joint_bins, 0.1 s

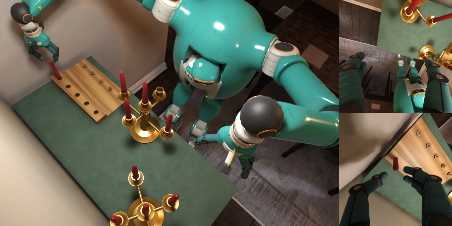R joints 106 102 -116 76 -66 70 41, 401 -624 187, -1 0 -100, -60 80 1, 34, tips 0 -26 145, 12 25 146, -12 25 147. L joints 114 63 -61 84 -73 114 -37, 489 208 442, 0 0 -100, 0 -100 0, 126, tips 0 75 145, 12 -74 147, -12 -74 147. Torso joints 458. Base. Camera 746 138 1014, -44 -17 -88, -52 85 10

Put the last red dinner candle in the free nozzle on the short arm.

126 127 128 127 129 125 127 69 128 128 128 128 128 128 128 128 128 128 128 128 128 128 128 128 255 128 128 128 128 128 128 128 128 128 128 128 128 128
